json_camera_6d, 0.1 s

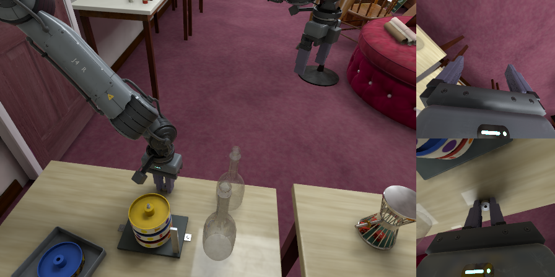R -123 135 750, -3 73 68, -96 -22 19, 22. L 298 -217 765, -3 73 68, 77 -42 48, 94. Base. Camera 627, 3 -73 -68
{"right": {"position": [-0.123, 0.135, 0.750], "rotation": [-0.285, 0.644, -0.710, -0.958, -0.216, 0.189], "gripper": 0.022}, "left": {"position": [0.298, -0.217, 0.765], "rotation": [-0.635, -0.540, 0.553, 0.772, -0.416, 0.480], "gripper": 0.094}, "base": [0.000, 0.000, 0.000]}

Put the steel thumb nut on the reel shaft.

{"right": {"position": [-0.122, 0.131, 0.745], "rotation": [-0.285, 0.643, -0.710, -0.958, -0.216, 0.189], "gripper": 0.000}, "left": {"position": [0.298, -0.217, 0.765], "rotation": [-0.635, -0.540, 0.553, 0.772, -0.416, 0.480], "gripper": 0.094}, "base": [0.000, 0.000, 0.000]}
